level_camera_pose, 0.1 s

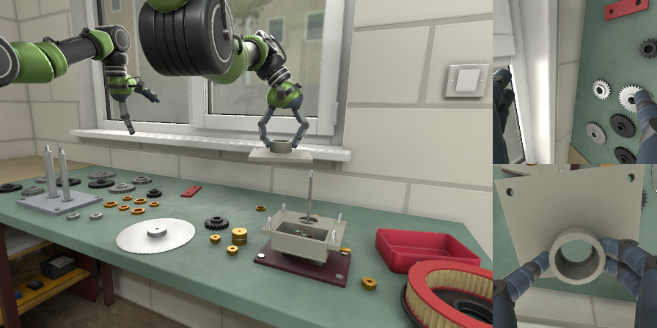R 93 87 687, -2 100 -7, -99 -1 15, 48, tips 0 -32 145, 12 34 146, -12 34 146. L -348 27 916, 28 72 63, -32 69 -65, 126, tips 0 75 145, 12 -74 147, -12 -74 147. Base. Camera 315, 0 21 98, 100 -2 0
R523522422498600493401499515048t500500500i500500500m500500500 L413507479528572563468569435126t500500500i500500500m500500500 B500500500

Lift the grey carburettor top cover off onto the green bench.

R522537428497600492401498510034t500532487i500473492m500472492
